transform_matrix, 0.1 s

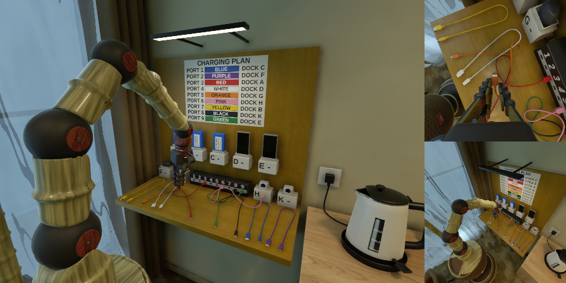R 580 86 97, 7 18 -98, 93 -36 1, 15. Base. Camera -181 -457 552, 87 42 -26, 43 -90 0
matrix: 0.351 0.933 0.074 0.580 0.916 -0.359 0.177 0.086 0.191 0.005 -0.981 0.097; gripper: 0.015
base: 0.000 0.000 0.000

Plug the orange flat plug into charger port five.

matrix: 0.577 0.809 0.116 0.592 0.795 -0.588 0.151 0.059 0.190 0.005 -0.982 0.101; gripper: 0.000
